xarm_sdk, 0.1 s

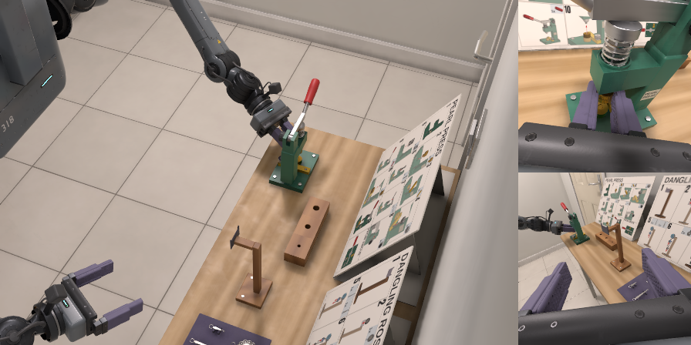R 409 -244 1057, 49 85 -21, 86 -50 0, 94. L 530 378 866, 85 -40 -35, -42 -91 0, 21. Base. Camera 886 -755 2114, -25 61 -75, 93 37 0
right.set_servo_cartesian([409.5, -244.2, 1056.9, -179.7, -77.9, 59.6])
right.set_gripper_position(850)
left.set_servo_cartesian([529.9, 377.6, 866.2, 179.9, -69.3, -24.8])
left.set_gripper_position(191)
base.move(0.0, 0.0, 0.0)

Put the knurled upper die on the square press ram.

right.set_servo_cartesian([409.6, -244.4, 1057.1, -179.8, -77.8, 59.6])
left.set_servo_cartesian([532.9, 376.1, 861.6, 179.2, -72.2, -26.2])
left.set_gripper_position(326)
base.move(0.0, 0.1, 0.0)
